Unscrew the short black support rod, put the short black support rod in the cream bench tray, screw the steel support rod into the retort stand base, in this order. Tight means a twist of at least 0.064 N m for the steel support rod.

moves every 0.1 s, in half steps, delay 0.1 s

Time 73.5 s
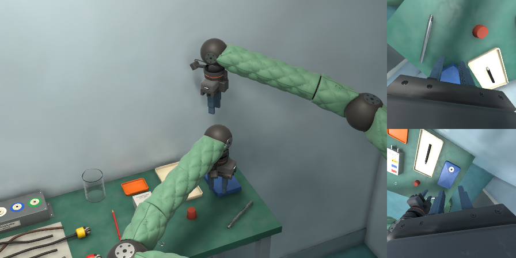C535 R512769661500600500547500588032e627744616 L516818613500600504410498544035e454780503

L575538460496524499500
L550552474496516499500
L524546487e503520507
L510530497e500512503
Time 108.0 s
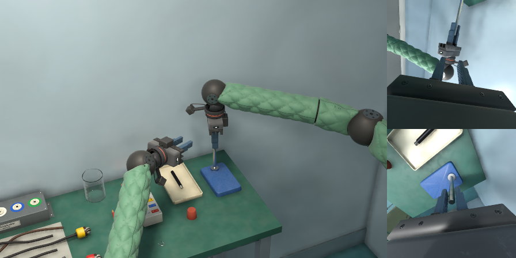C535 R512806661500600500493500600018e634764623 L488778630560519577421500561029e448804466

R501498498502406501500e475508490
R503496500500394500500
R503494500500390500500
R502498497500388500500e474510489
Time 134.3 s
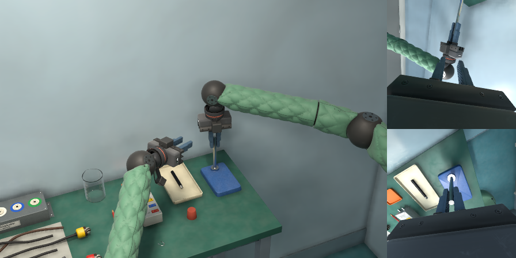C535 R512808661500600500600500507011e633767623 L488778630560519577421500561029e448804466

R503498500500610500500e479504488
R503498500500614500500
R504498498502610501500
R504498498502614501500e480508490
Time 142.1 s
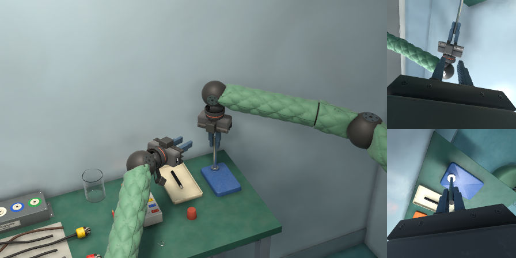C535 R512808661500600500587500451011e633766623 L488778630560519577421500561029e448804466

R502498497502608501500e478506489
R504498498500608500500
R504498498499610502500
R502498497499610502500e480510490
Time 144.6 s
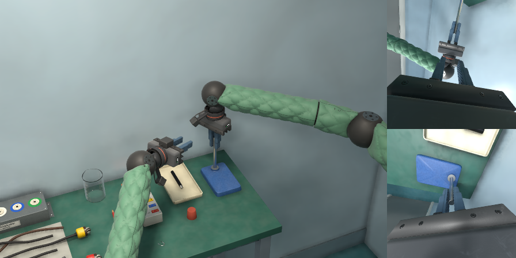C535 R512808661500600500425500566011e633766623 L488778630560519577421500561029e448804466

R503498500
R503496500499500502505
R503480500e475492487
R504456498502500501510
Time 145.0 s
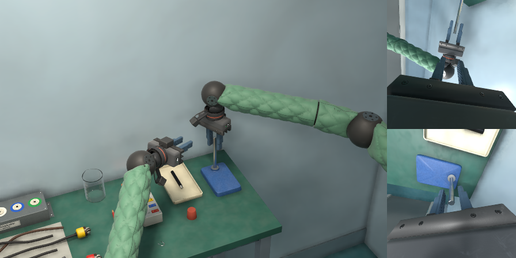C535 R512808661500600500425500566030e633766623 L488778630560519577421500561029e448804466

R505426496
R506408492500500500519
R511404481
R515412469500500500510e488462486
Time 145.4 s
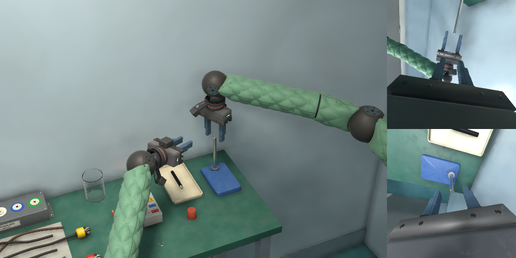C535 R512796661500600500425499566059e633759622 L488778630560519577421500561029e448804466

R516432467
R513454472
R510476483
hold
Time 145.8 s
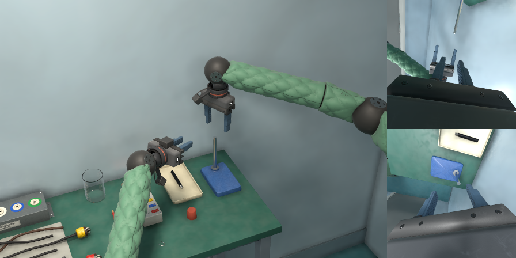C535 R515781655500600501425499566069e636751622 L488778629560519577421500561029e448804466

hold
hold
hold
hold
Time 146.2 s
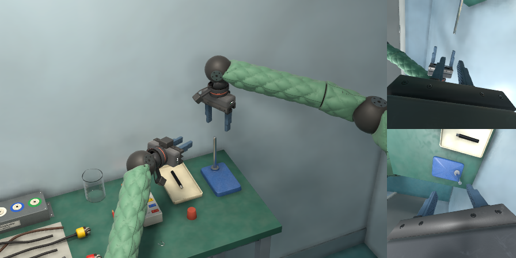C535 R515781654500600500425500566069e636751622 L488778630560519577421500561029e448804466

hold
hold
hold
hold
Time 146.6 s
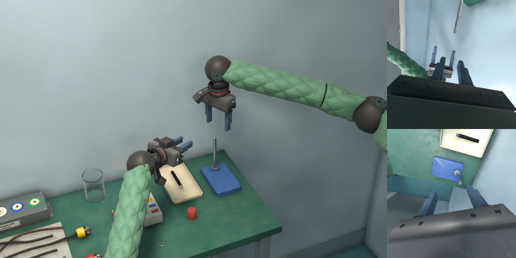C535 R515781654500600500425500566069e636751622 L488778630560519577421500561029e448804466

hold
hold
hold
hold
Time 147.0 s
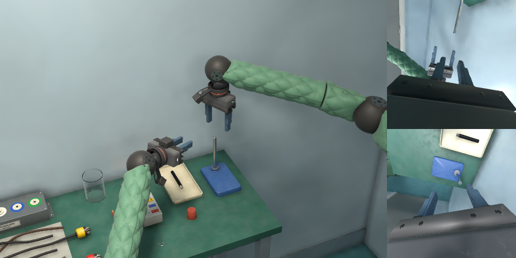C535 R515781654500600500425500566069e636751622 L488778630560519577421500561029e448804466

done
